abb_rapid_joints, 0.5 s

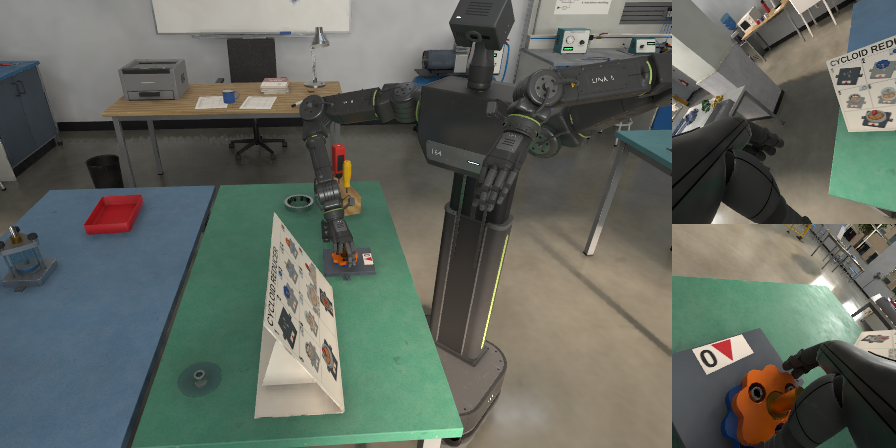R joints 61 72 -109 117 70 -19 -20, 347 -220 37, 0 0 -100, 42 91 0, 81, tips 13 -10 103, 20 89 104, 5 89 105, -8 33 53, -19 34 48. L joints -14 128 33 119 100 -58 53, 472 246 457, 0 0 -100, -100 0 0, 81, tips 13 10 103, 18 -89 104, 3 -90 105, -11 -90 102, -24 -88 86. Torso joints 800. Base. Camera 1252 539 854, -64 -57 -51, -66 75 0
T_ROB_R: MoveAbsJ [61.1,72.0,-108.6,117.0,70.5,-19.1,-19.8], vmax, fine, tool0;
T_ROB_R: g_MoveTo 80.6;
T_ROB_R: Set_thumb [13.3,-10.3,103.3];
T_ROB_R: Set_index [20.4,88.8,104.2];
T_ROB_R: Set_middle [4.9,89.1,105.2];
T_ROB_R: Set_ring [-8.5,33.5,52.6];
T_ROB_R: Set_little [-18.5,33.8,47.9];
T_ROB_L: MoveAbsJ [-14.5,128.3,32.9,119.2,100.0,-58.0,53.0], vmax, fine, tool0;
T_ROB_L: g_MoveTo 80.6;
T_ROB_L: Set_thumb [12.6,10.4,103.3];
T_ROB_L: Set_index [17.8,-89.0,104.3];
T_ROB_L: Set_middle [3.3,-89.5,105.2];
T_ROB_L: Set_ring [-10.6,-90.1,102.1];
T_ROB_L: Set_little [-23.7,-87.9,85.7];
Set_torso [799.7];
Set_base [0.0,0.0,0.0];

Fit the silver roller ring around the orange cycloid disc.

T_ROB_R: MoveAbsJ [62.7,73.8,-107.9,119.6,71.3,-21.3,-19.7], vmax, fine, tool0;
T_ROB_R: Set_thumb [12.3,-10.3,103.3];
T_ROB_R: Set_index [20.3,88.8,104.1];
T_ROB_R: Set_middle [4.8,89.3,105.1];
T_ROB_R: Set_ring [-8.5,34.3,54.6];
T_ROB_R: Set_little [-18.5,34.0,48.2];
Set_base [0.1,0.0,0.0];
